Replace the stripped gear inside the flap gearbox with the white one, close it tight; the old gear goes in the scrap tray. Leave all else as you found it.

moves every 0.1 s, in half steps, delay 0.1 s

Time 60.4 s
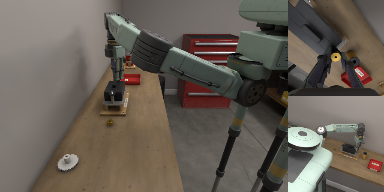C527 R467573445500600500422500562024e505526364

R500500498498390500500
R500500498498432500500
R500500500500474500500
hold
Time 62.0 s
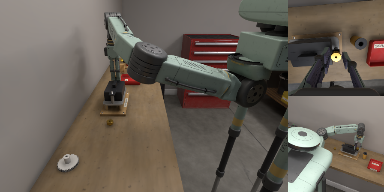C527 R466573445500600500518500598034e501535365

R502500502500612500500e504488498
R502500500500612500500
R500500500500614500500e498508500
R498502500500612500500e504488498
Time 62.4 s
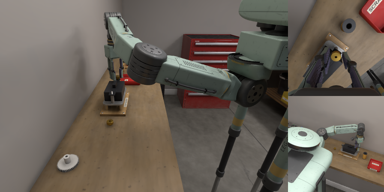C527 R467573445500600500585500552034e501536365

R500500500500610500500
R502498500500610500500e496512502
R500502500500610500500e504492498
R500500500500614500500e504488500
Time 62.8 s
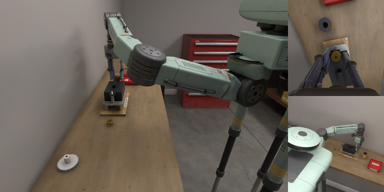C527 R467573445500600500596500471034e501536365

R500498500500614500500
R500500500500610500500e498504502
R500502500500612500500e506486496
R500500498500612500500
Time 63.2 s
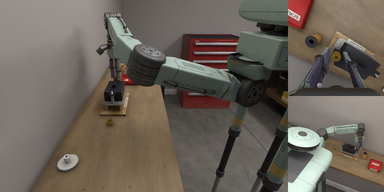C527 R466573445500600500531500405034e501534365

R500498500500604500483e496514500
R498502500500558500500
R500500500500504500500
R500500500500448500500
